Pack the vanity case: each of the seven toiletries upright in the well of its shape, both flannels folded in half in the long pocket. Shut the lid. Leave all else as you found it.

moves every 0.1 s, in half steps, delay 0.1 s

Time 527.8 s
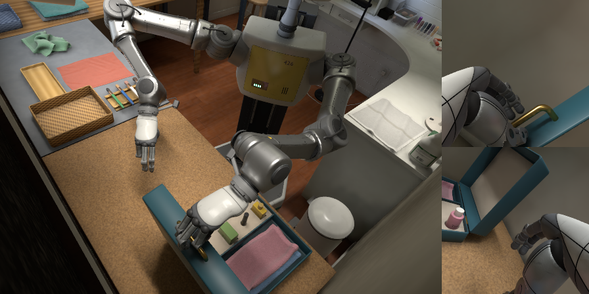C550 R464709405500597474499474403070t512508634i526594636m507594635r489543572e424645519 L501662318469591474571541558021t516468634i526431635m507431635r489457572e595659401

hold
L502498504
L502498504
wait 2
Lt500497500i500502500m500502500
Lt501495500i500504500m500504500
Li500505500m500504500
Lt501496500i500505500m500504500
Lt500501500i500505500m500504500
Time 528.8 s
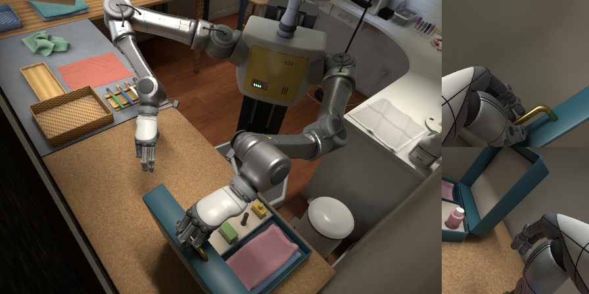C550 R464709405500597474499474403070t512508634i526594636m507594635r489543572e424645519 L501662318469591474571541558013t516464634i526435635m507435635r489457572e595659401

Lt500501500i500505500m500504500
Li500505500m500505500
L502498504i500505500m500505500
Li500505500m500505500
Lt500497500i499501500m500500499
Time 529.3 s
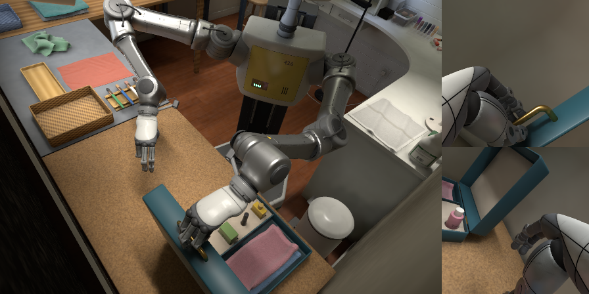C550 R464709405500597474499474403070t512508634i526594636m507594635r489543572e424645519 L501662318469591474571541558007t516465635i526442636m507441635r489457572e595659401

Lt501490498i498504498m500502498r500500498
Lt502484495i498506497m500505497r500500497
Lt501483494i498508496m499507496r500500497
Lt501484495m499507497r500500497
Lt501484495i498509497m499508497r500500497
Lt501484495r500500497
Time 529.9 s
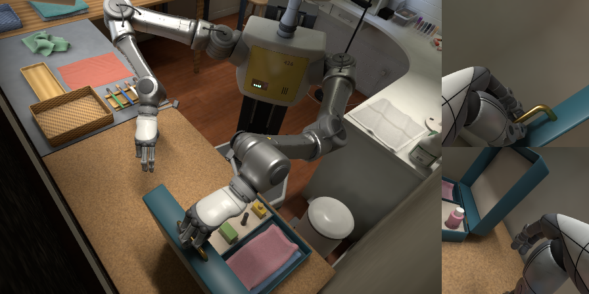C550 R464709404500597474499474403070t512508634i526594636m507594635r489543572e424645519 L501663318469591474571541558003t517462634i525443635m506443634r489456568e595660401

Lt501484495r500500497
Lt501483494r500499497
Lt501483494r500499497
L507496504t500483494r500499497
L507494504t500483494
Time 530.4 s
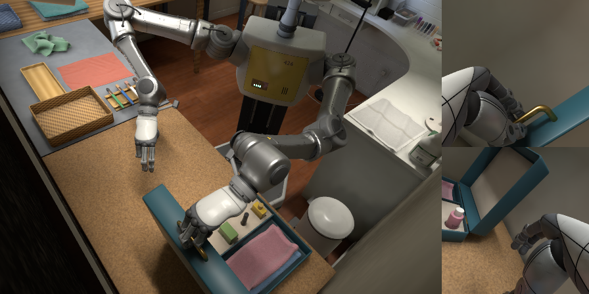C550 R464709405500597474499474403070t512508634i526594636m507594635r489543572e424645519 L500663318469591474571541558003t516462634i525444635m506443635r489455563e595660401

Lt500483495r500499498
Lt500483495
Lt500483494i499508497r500498499
L507494504t500483494
L528490523497500505500t500483494
L558484547493500510500t500483494e595558472
L583482566490500515500t500483494i497507497
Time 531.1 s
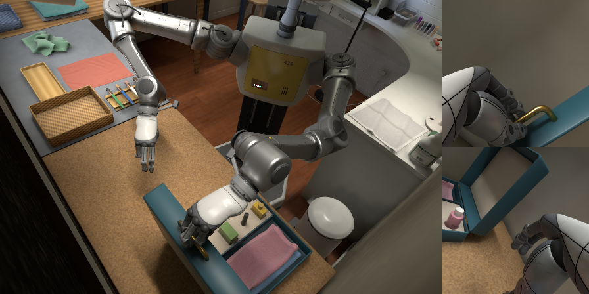C550 R464709404500597474499474403070t512508634i526594636m507594635r489543572e424645519 L501662318469591474571541558003t516463634i526444636m506443635r489453560e599662399

L595486577490500515500t499483494
L597496578489500517500t499483494m500506497
L595504577487502516500t499483494
L594514576488502514500t499483494
L593520577490502515500t499483494
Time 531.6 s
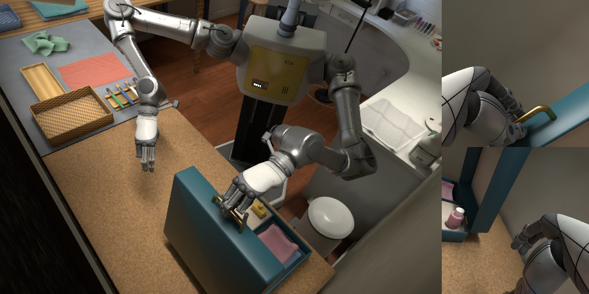C550 R464709405500597474499474403070t512508634i526594636m507594635r489543572e424645519 L523660337456582463563557552003t516462634i525444635m507443635r489453560e629684396

L593530577490500515500t499484494
L592538575487500516500t499484494i499507497
L587546571487502516500t498484494
L584552569487502516500t498484494
L580562567488500514500t498484494
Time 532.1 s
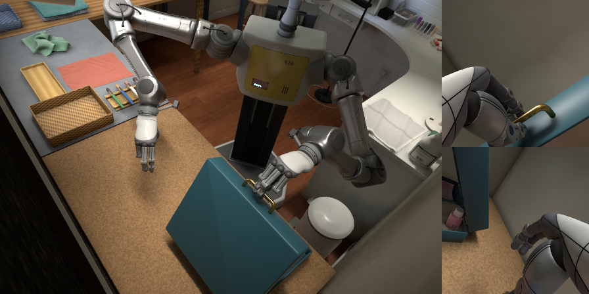C550 R464709405500597474499474403070t512508634i526594636m507594635r489543572e424645519 L546668355445570455554571545002t517462634i526444635m507444635r489453560e652708407

L579568566488500514500t498484494i498506498
L573574560487502516500t498484495
L568580557487502516500t498484495
L563588553487500516500t498485494
L558594550487500516500t497485494
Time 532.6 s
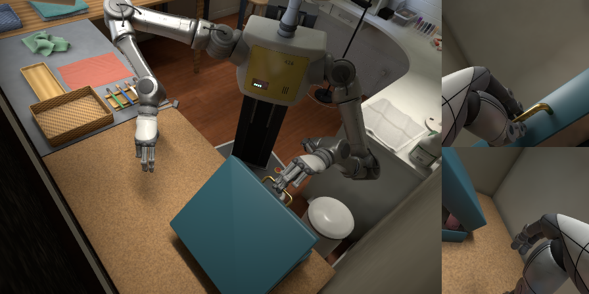C550 R464709405500597474499474403070t512508634i526594636m507594635r489543572e424645519 L564686370436557448544582536000t517461634i525444635m507444634r489453560e669734434

L552600544487500516500t497485494
L547602541487500516500t497486495
L541604536487500516500t497486495
L535604530488502514500t497486495
L525590524491502513500t496486495
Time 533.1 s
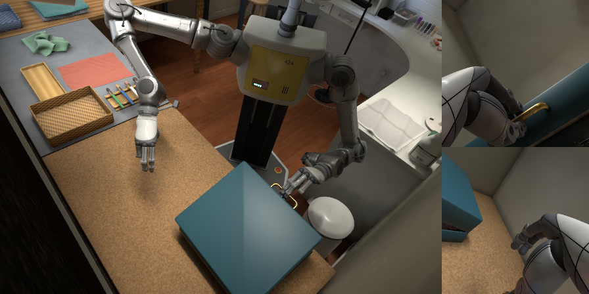C550 R464709405500597474499474403070t512508634i526594636m507594635r489543572e424645518 L576712380430541441531591526000t517460633i525444635m507444634r489453560e675751471

L518570517493500510500t496486495
L511552512495500508500t496486495
L510544511496500507500t496486495
L509540508496502507500t496486495
L507538507497502505500t496486495
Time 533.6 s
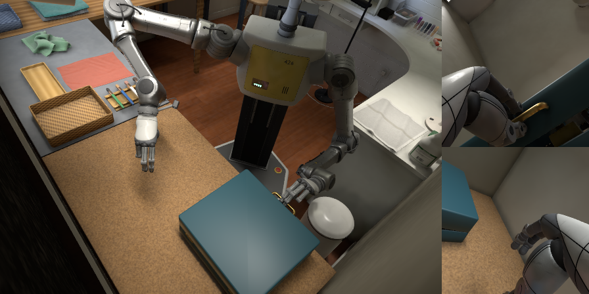C550 R464709404500597474499474403070t512508634i526594636m507594635r489543572e424645518 L580730383427530439523595519000t517460633i525445635m507445634r489453560e673755486

L506528506t495488496m499506497
L504518505500500500500t494491497i498511496m499508496
Lt494491496
Lt494491496
Lt495492497i498509497m500506497
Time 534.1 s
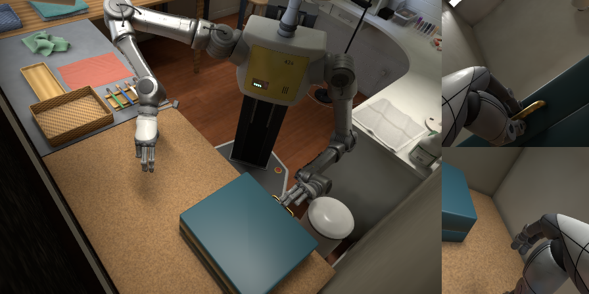C550 R464709404500597474499474403070t512508634i526594636m507594635r489543572e424645518 L580735384426527438521596517000t517457633i526442636m506444635r489453560e673755488

L503494502t498497499i499504499m500502499
L503490502t500500501i499500500m500499500
L503490502501500498500i500499500
Lt500499500m500499500
L502494501t500499499i500498500m500499500
Lt500500498i500497499m500498499
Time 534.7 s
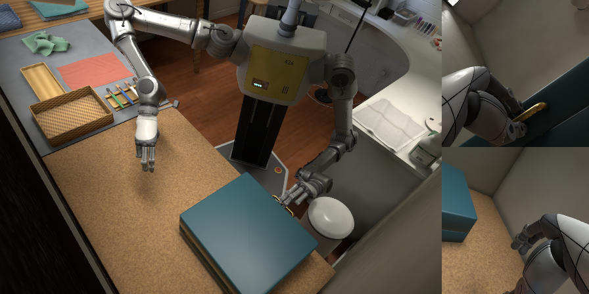C550 R464709405500597474499474403070t512508634i526594636m507594635r489543572e424645518 L580734384426528438521596518004t517461634i526441636m507442636r489453560e673755488

Lt499504498i500493499m499492499r500501502
Lt499510499i500489500m500489500r500503506
Lt498511500r500503507
Lt499507501r500502507
Lt500501501m500498500r500501505
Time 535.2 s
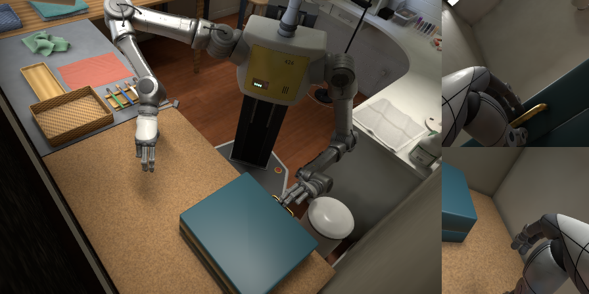C550 R464709405500597474499474403070t512508634i526594636m507594635r489543572e424645518 L580734384426528439521596518024t515470633i526430636m506431635r489456566e673755488

L499500497t500498501
L498500496t500497500r500500502
L498500499
Lt500498500
hold
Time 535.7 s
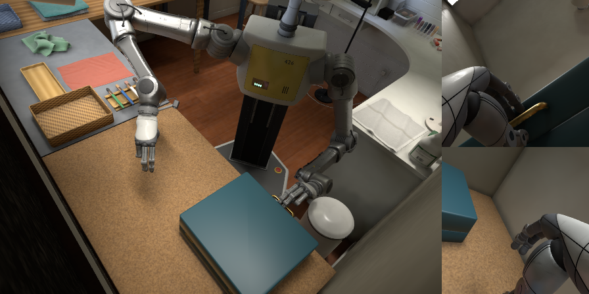C550 R464709405500597474499474403070t512508634i526594636m507594635r489543572e424645518 L580734383426528439521596518025t515470634i526429636m506429635r489457571e673755487

L503498502t500501500i500499499m500498500
L514494512t499505500i500495499m500495500
L530488524t499508500i500492500m500492500
L540478534501500498500t498510500i500490500m500490500
L540468534504500498500t498511500i500489500m500489500
L530444524509500489500t498511500i500489500m500489500
